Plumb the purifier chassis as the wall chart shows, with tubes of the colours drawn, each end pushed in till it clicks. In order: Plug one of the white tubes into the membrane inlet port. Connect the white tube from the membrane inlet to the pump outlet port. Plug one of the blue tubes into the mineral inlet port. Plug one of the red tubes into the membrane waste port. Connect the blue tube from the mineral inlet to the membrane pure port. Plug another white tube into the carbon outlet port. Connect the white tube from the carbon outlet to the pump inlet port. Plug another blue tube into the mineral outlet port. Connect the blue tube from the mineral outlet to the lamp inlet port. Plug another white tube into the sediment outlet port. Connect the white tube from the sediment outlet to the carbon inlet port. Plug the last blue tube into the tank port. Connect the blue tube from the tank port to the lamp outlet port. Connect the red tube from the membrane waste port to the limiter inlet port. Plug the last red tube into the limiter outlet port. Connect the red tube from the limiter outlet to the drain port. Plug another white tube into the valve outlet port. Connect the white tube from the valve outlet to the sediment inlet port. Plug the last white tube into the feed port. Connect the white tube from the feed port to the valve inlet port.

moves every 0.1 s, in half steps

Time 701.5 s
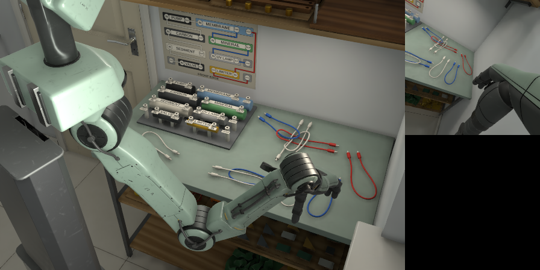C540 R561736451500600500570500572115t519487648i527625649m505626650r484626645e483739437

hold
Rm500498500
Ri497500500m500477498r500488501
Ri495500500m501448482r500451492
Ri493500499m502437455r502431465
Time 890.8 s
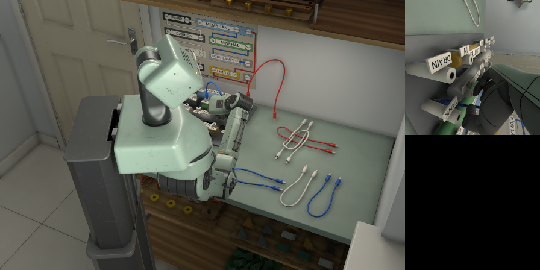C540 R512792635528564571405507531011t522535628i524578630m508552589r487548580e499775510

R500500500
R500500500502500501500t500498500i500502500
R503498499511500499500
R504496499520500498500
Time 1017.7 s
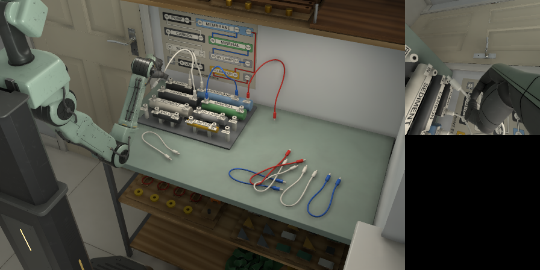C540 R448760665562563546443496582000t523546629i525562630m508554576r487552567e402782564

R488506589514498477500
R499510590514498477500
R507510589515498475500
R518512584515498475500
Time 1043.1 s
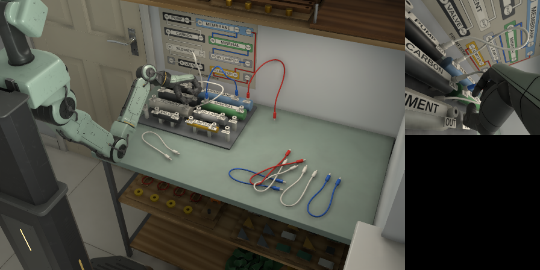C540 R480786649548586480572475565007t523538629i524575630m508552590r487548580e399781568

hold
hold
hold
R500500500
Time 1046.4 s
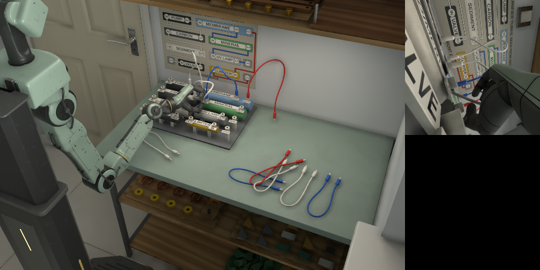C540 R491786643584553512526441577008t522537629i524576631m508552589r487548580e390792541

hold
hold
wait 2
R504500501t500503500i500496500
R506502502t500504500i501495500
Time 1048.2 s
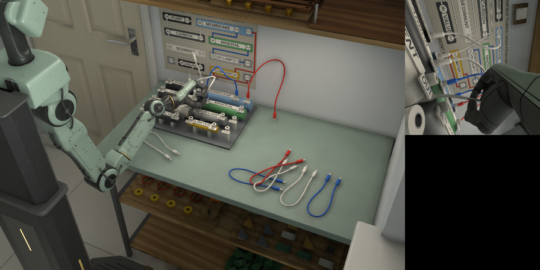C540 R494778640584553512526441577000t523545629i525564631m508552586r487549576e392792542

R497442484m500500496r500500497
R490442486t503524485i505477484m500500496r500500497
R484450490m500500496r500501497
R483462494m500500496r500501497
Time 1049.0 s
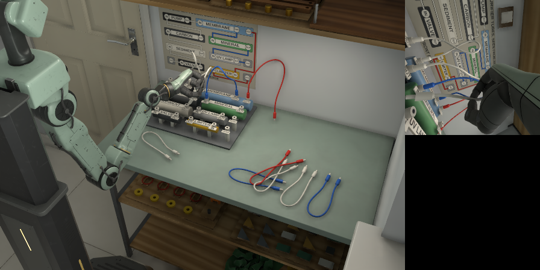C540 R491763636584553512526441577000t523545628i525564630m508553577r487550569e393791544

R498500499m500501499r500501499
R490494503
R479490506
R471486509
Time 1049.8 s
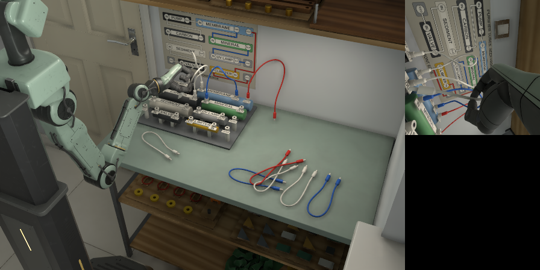C540 R479758641585552513524442578000t523545628i525564630m508554576r487551568e390791546

R435476541491486490500
R433478547485480488500
R436482552482476485500
R445486555481474483500
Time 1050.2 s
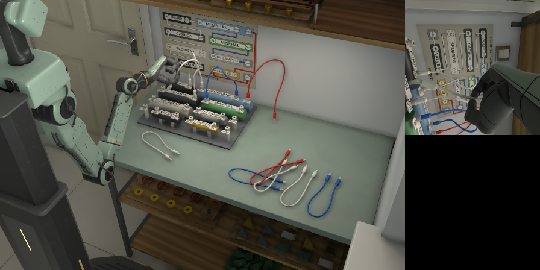C540 R465753651587545519508450586000t523545628i525564630m508554576r487551568e388791549

R453488556479474482500
R460490556479474482500
R463494557479472482500
R469494559481472483500
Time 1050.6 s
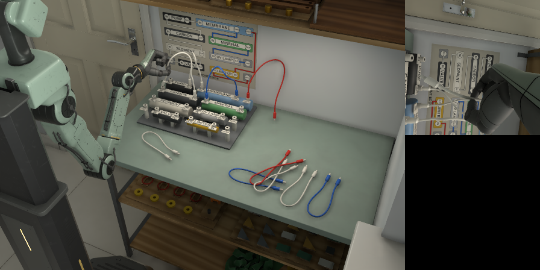C540 R456751664588537529484465592000t523545628i525564630m508554576r487551568e388789555

R475496561481472483500
R480498565479472482500
R485502569479474482500
R491504575480474485500
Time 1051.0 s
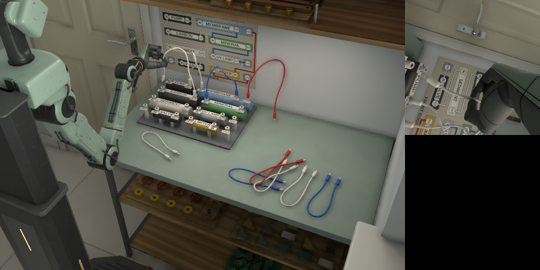C540 R451750679586530541462484591000t523545628i525564631m508554576r487551568e391785564

R496506579482474485500
R504508575485480488500
R511510567490486492500
R513510555495490496500
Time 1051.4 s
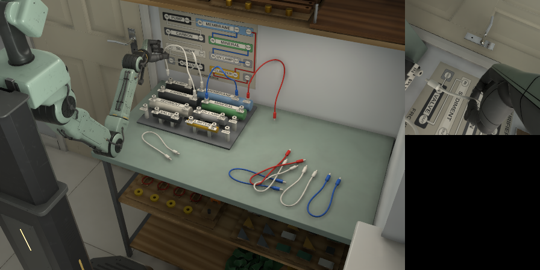C540 R451752696582528550448499586000t524545628i525564631m508554576r487551568e396778574

R515512543499494497500
R516512533
R513508524
R507504511
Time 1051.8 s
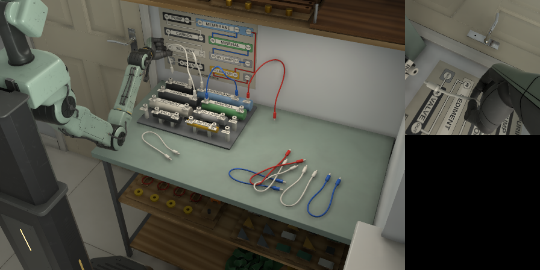C540 R454754704581527552446500584000t524545628i525564631m508554576r487551568e398775579

R503502503
hold
hold
hold
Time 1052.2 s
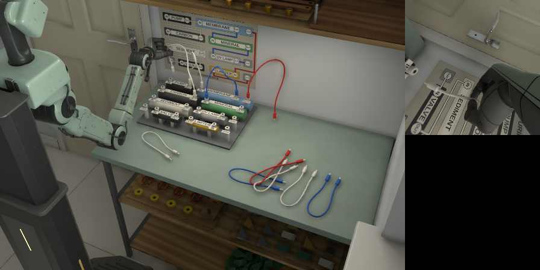C540 R454754704581527552446500584000t524545628i525564631m508554576r487551568e398775579

R489510496498500499500
R479520493
R478522490
R484518492
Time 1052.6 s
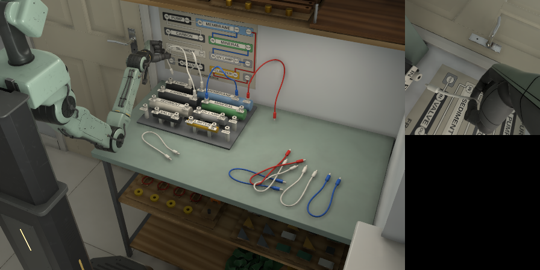C540 R451758703581527552446500584000t524545628i525564631m508554576r487551568e396777577

R491514497
R496514499
R500512500
R500508500
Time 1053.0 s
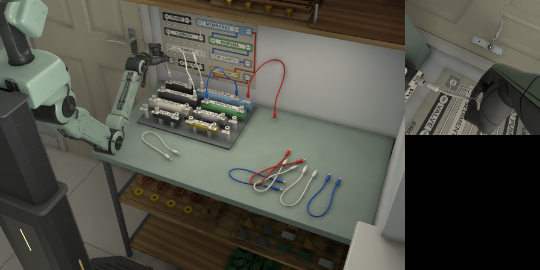C540 R450761702581527552446500584000t524545628i525564631m508554576r487551568e395778575

R501506498
R499504497
R497502497
R497502497
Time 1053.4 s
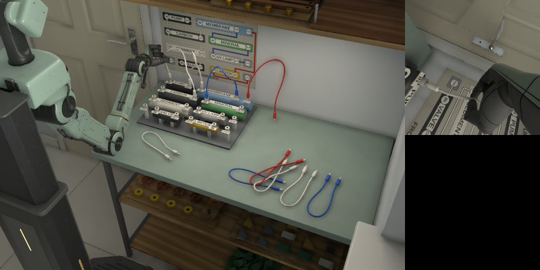C540 R449762702581527552446500584000t524545628i525564631m508554576r487551568e395778575

R497502497
R499502497
R502502501
R503502503
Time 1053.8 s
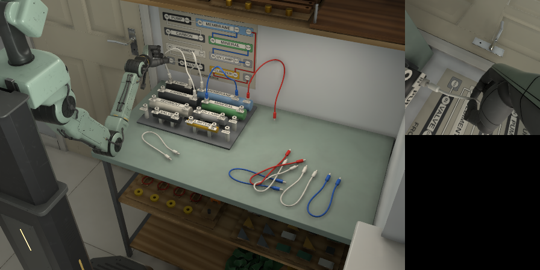C540 R449762702581527552446500584000t524545628i525564631m508554576r487551568e395779574

hold
hold
hold
R504500506t502522488i505479486m500500501
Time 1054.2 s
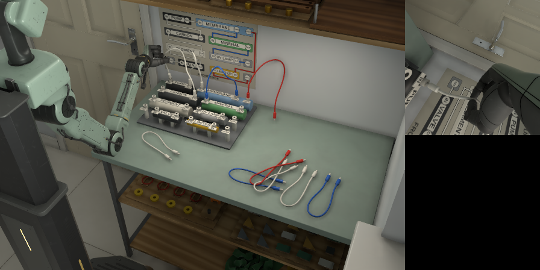C540 R449762702581527552446500584000t524545628i525564631m508554576r487551568e395779574

R507500511t501513494i503489493m500498504r500498505
R510502514t499503499i500500498m500500507r500499506
R511504512t499499501i500504500m500499507r500497509
R510510508i500504500m500500505r500499508
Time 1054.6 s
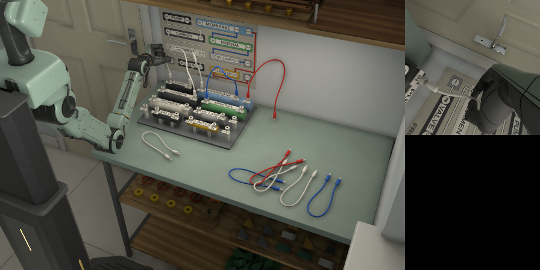C540 R452763705581527552446500584000t523545628i525568631m508553583r487548576e396777576

R509514505t499498501
R507518504m500500503r500500502
R506522502m500500505
R504524499i500499500
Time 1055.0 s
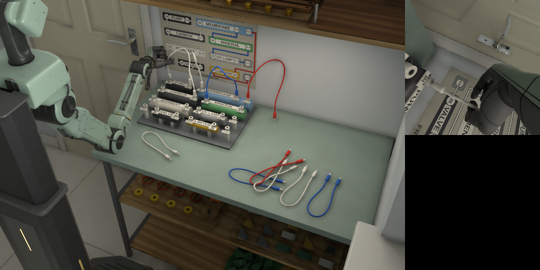C540 R453767705581527552446500584000t522544629i525570631m508553588r487548580e396777576

R503520499
R501512498
hold
Rt501500499
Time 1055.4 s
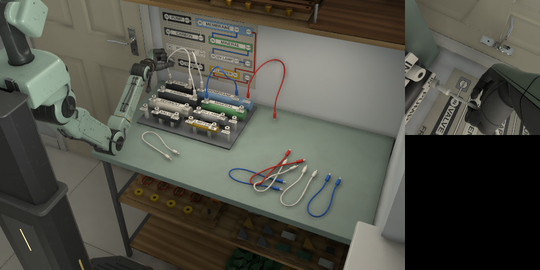C540 R453769705581527552446500584000t522544629i525569631m508553589r487548580e396778575

hold
hold
hold
hold
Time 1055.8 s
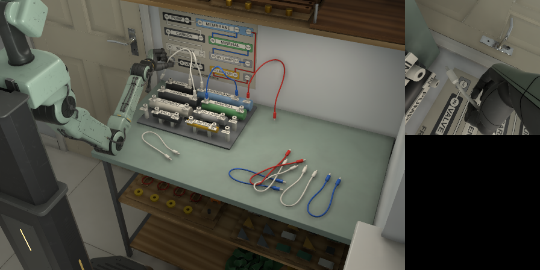C540 R453769705581527552446500584000t523544628i525569631m508553589r487548580e396778575

hold
hold
hold
hold
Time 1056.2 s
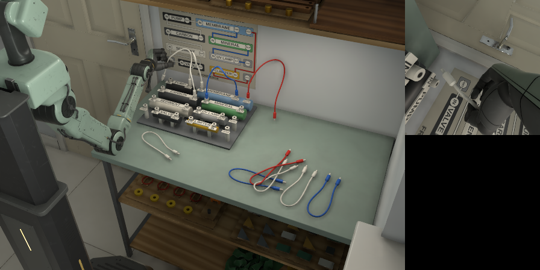C540 R453769705581527552446500584000t523544628i525569631m508553589r487548580e396778575

hold
hold
hold
hold
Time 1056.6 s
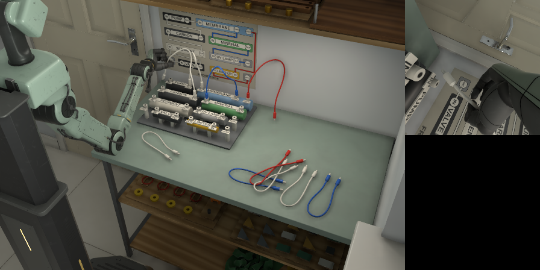C540 R453769705581527552446500584000t523544628i525569631m508553589r487548580e396778575

hold
R494494498t500503500i500496500
R489486496499502502500t499504500i500495500
R482482496498506506500t499504501i500495500
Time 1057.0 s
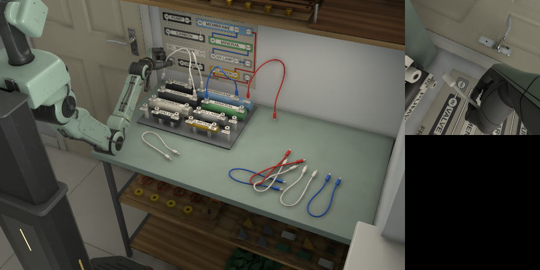C540 R452767704581528551447500585000t522547628i525565631m508553589r487548580e396778575

R479480495497510508500t500504500i501495499
R475480493494514511500t500504500i501495499
R475484493490520516500t500505500
R477486494489524520500
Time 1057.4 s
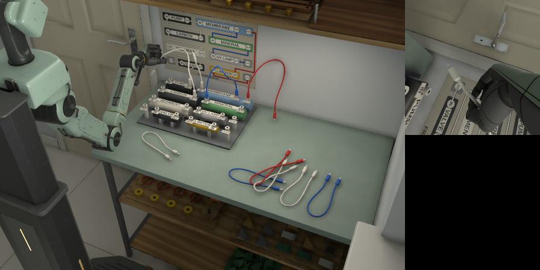C540 R447764703584539539458500591000t522548630i525563632m508553589r487548580e393776579

R477488494488526521500t500506499
R479492495488526521500t501504497i501496497
R480492497488528521500t502511493i502489493m500500497r500500498
R482494496488528521500t504519487i504481486m500499496r500500496
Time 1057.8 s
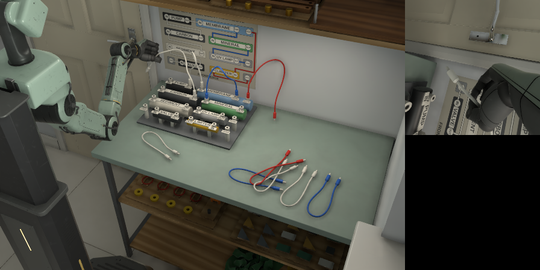C540 R442763701582555518477502597000t522550629i526563632m508553588r487548578e390770587

R480496497488526521500t505525483i505476482m500500496
R482498498488526521500m500500496r500500496
R482498498488528521500i505478483m500500496r500500497
R484500497490528522500m500500496r500500497
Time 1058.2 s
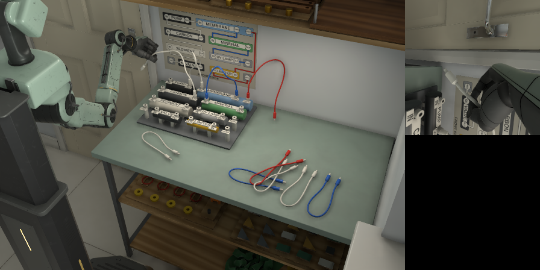C540 R438763699573568497497508600000t521550629i525562631m508553582r487548573e389762596

R484500499490526522500m500500496r500501497
R482500498488526523500m500500496r500501497
R482500498488526523500m500500497r500501497
R481502500488526521500m500501497r500501497
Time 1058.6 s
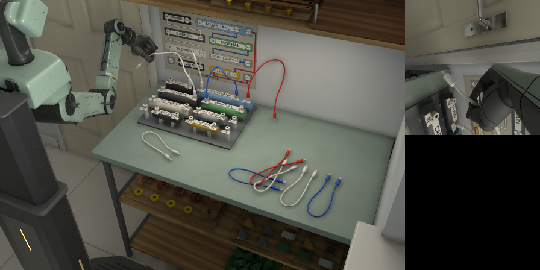C540 R433764698558578477515517597000t521550629i525562631m508553578r487550570e389752605

R481504500488526521500r500501498
R479504499490526522500r500502498
R477506500490526522500
R475508500492524518500
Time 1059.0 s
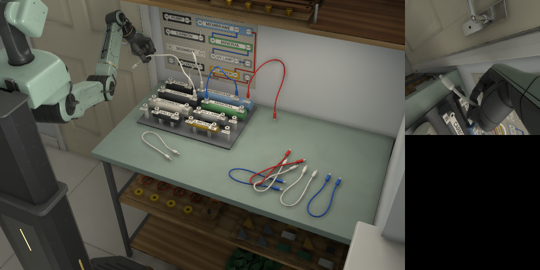C540 R428766697539584461530529591000t521550629i525562631m508554576r487552567e389741612

R474508502492520516500
R473510504494514513500
R475508504497508508500
R480508504499504504500
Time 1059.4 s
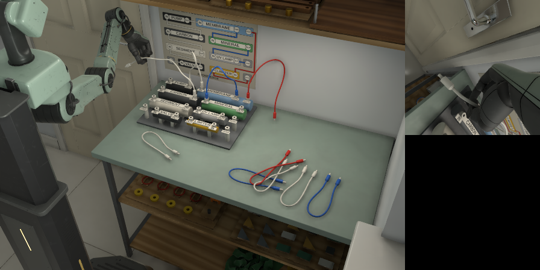C540 R422768697528585455536535587000t521550629i525562631m508554576r487552567e389734615

R484506503
R491504501
hold
hold
hold
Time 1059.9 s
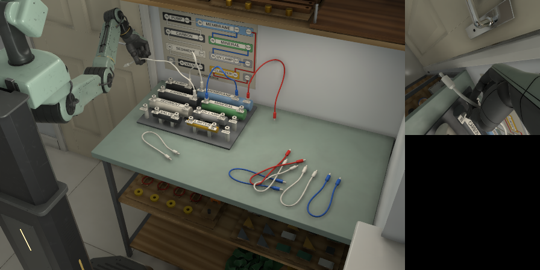C540 R420769698528585454536535587000t521550629i525562631m508554576r487552567e388734615

hold
hold
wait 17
R493500502
R485502506
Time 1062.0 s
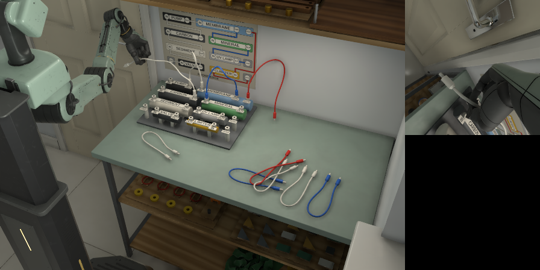C540 R420769698528585454536535587000t521550629i525562631m508554576r487552567e387734615

R480502508
R478502509
R475504511
R473504512
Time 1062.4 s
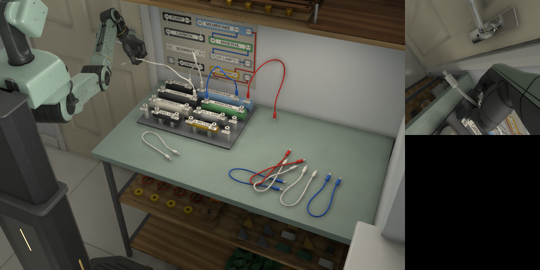C540 R415770700528585454536535586000t521550629i525562631m508554576r487552567e385732616

R473502512
R476504509
R480504508
R485502507
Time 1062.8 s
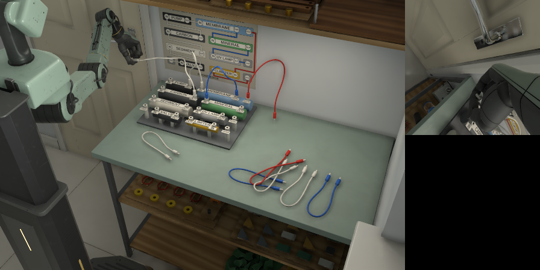C540 R410771702528584454536535586000t521551629i525561631m508554576r487552567e382729617

R492500504
Ri505478483
R500500500t501501499i500500499m500500503r500499503
Rm500499507r500498506
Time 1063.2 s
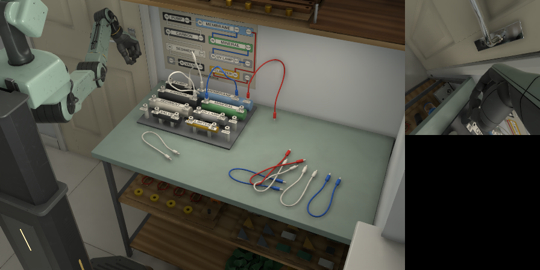C540 R409771702528585454536535587000t521550629i525562631m508554577r487551568e381729618

Rt502508495i501493496m500499507r500498507
Rt506525483i505478483m500500502r500499502
Rt505520487i504482487m500500496r500501497
Rt504512492i503489493m500500496r500501497
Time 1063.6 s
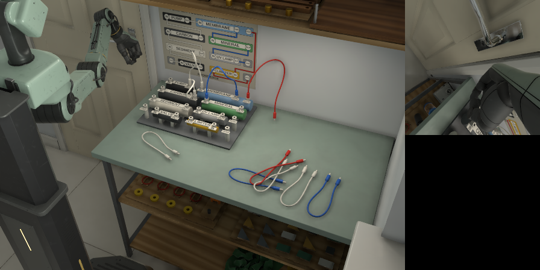C540 R409771702528585454536535587000t520551629i525562630m508553581r487550572e381729618

Rt503507495i502493496m500500496r500501497
Rt503505496i502496497m500500497r500501497
Rt502501498i501500499m500500497
Rt501500499i499501500m500501498r500501497
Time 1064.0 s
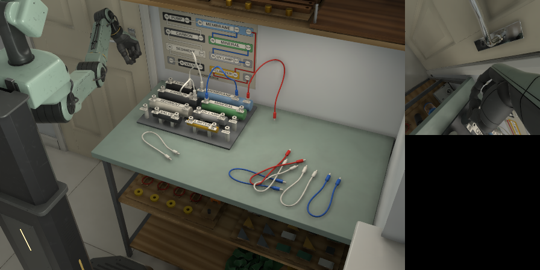C540 R409771702528585454536535587000t521549628i527563630m508553576r487551568e381729618

Rt501500499i500501500m500501501r500500501
Rm500500504r500499503
Rm500499505r500498504
R503500499r500499503
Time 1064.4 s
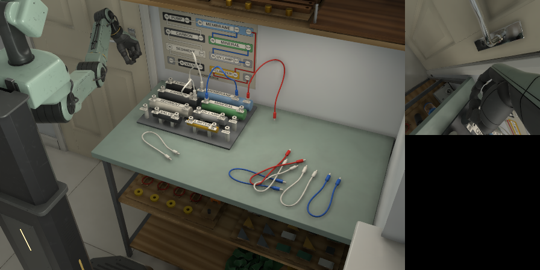C540 R409771702528585454536535587000t521549628i527564630m508553579r487550570e381729618

R511496493t501497500i500503500m500500503r500499503
R524490485t500489501i499510501m500500506r500499506
R536486474501502496500t500484501i499515501m499500507r500499507
R545486467500504494500i498512501m499500507r500499506
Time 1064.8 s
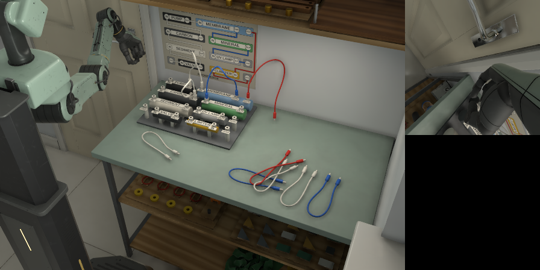C540 R413769699528585455537534587006t522539628i526574631m508552586r487549577e384733616

R556484460499504489500t500494500i497506500
R564484454501506485500
R570486450500510481500t500501500i499500500
R573488449501512477500i500499500
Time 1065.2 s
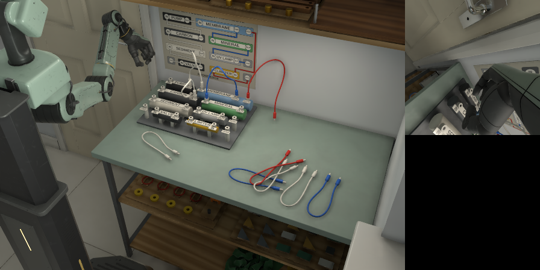C540 R427765690535582455544528585014t522533628i523580631m508553590r487548580e388742611

R571490446502512475500
R571494446500512475500
R573496447500512475500
R573498447501512473500t501501500
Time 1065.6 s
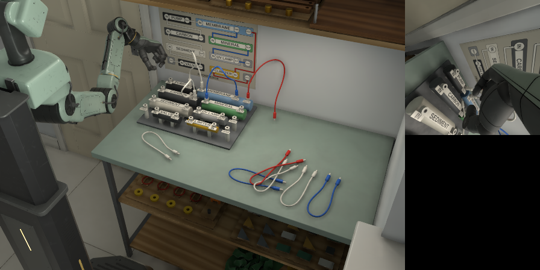C540 R443764678545576453556517581013t521534628i523579631m507553590r487548580e391752604

R574500445501512473500
R571502446500512475500
R568504449501510479500
R562506454500508483500
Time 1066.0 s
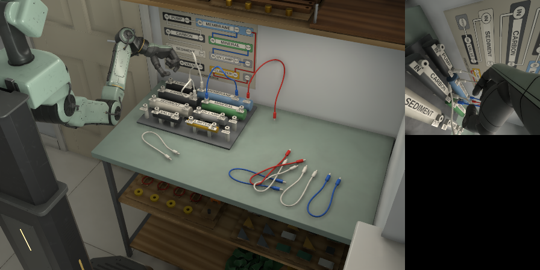C540 R460764666553568450565505576013t522534628i523579631m508553590r487548580e394761596

R556506460500506487500
R545506467501504492500
R534506474
R523504482499500497500
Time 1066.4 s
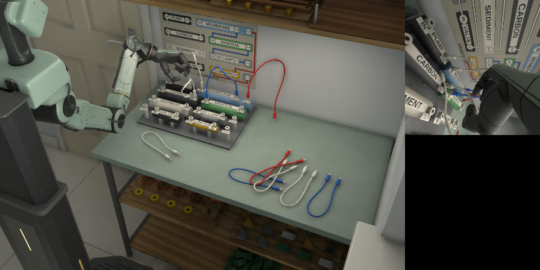C540 R470765658556565448567501574013t522534628i523579631m508553590r487548580e398765591

R513502492
hold
R500500500
hold
hold
